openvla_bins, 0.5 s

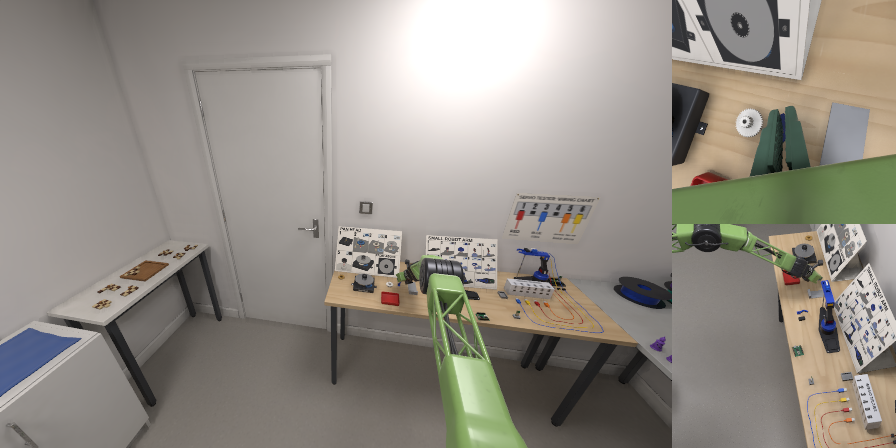R 387 343 1484, -18 40 90, 96 -11 24, 7. Base. Camera 970, 0 -91 -42

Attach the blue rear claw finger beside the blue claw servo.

146 147 69 129 85 108 0 128 128 128
